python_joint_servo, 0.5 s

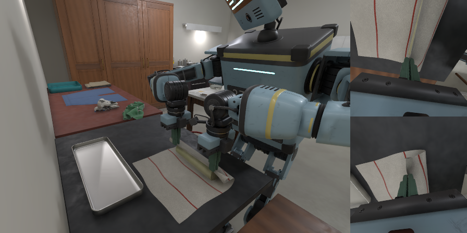R joints 93 31 -80 110 -102 96 -12, 432 -107 70, -1 1 -100, -100 2 1, 2. L joints 105 29 -93 109 84 -86 -10, 429 91 73, -1 0 -100, -100 0 1, 2. Torso joints 457. Base. Camera 794 375 422, -55 -75 -38, -81 59 1
right.servo_j([1.629, 0.547, -1.389, 1.920, -1.788, 1.671, -0.215])
right.gripper.move(0.002)
left.servo_j([1.835, 0.509, -1.628, 1.906, 1.472, -1.500, -0.174])
left.gripper.move(0.002)
torso.move(0.457)
base.move(0.000, 0.000, 0.000)

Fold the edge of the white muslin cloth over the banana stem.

right.servo_j([1.630, 0.546, -1.390, 1.914, -1.789, 1.670, -0.220])
right.gripper.move(0.000)
left.servo_j([1.834, 0.507, -1.628, 1.899, 1.471, -1.500, -0.178])
left.gripper.move(0.000)
